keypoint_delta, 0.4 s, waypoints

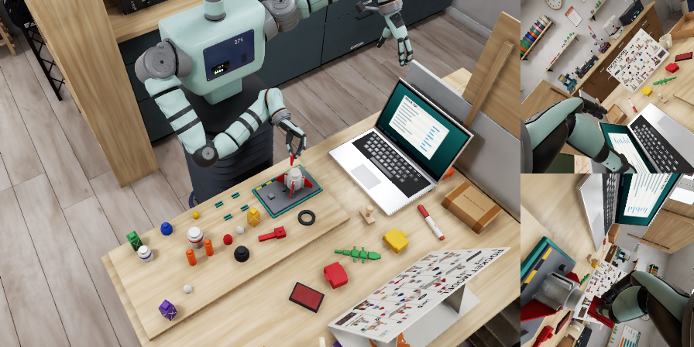R 88 1104 904, -14 45 -88, 98 -6 -18, 0, tips 14 35 104, 17 45 106, 5 45 105. L 367 814 1045, 0 100 0, -56 0 83, 81, tips 13 10 103, 18 -89 104, 3 -90 105. Base. Camera 1254, -2 80 60, 100 2 0

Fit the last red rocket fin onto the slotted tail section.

R508542519511492494520491496t504533479i498475486m499488494 L500500500500500500500500500 B500500500
